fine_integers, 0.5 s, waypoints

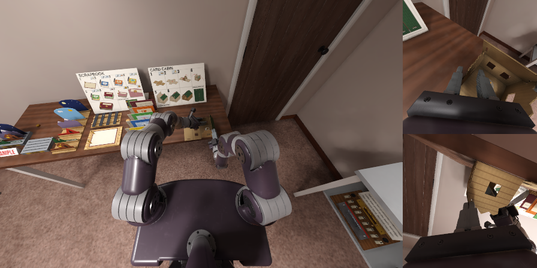R 509 -85 92, 99 13 0, -11 86 -50, 1. L 618 -10 60, 50 -65 -57, -78 -63 4, 34. Base. Head 0 57. Camera 13 0 834, 54 0 -84, 0 -100 0
50922,-8525,9170,-5042,14925,-3034,97,61814,-979,5961,22240,-10397,11440,3389,0,0,0,-10,9992

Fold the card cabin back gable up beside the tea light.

50901,-8007,8622,-6553,14502,-4428,0,61806,-982,5962,22249,-10370,11407,3355,1,-4,-2,-29,9993
